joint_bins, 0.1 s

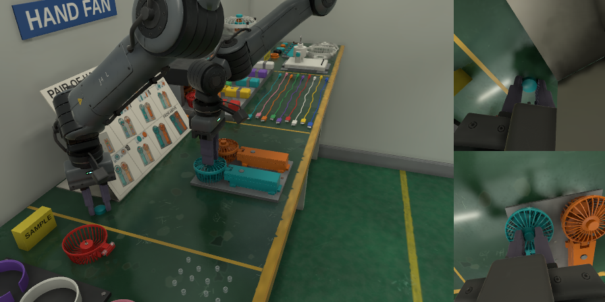R joints -2 3 -57 76 1 -71 57, 229 38 69, 1 0 -100, -2 -100 0, 20. L joints 15 11 -21 47 -26 -54 -6, 427 237 16, 0 0 -100, -72 -70 0, 25. Torso joints 718. Base. Camera -68 736 524, 29 -81 -50, -94 -33 -2

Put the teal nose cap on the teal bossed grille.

128 128 128 128 128 128 128 72 128 128 128 128 128 128 128 42 128 128 128 128
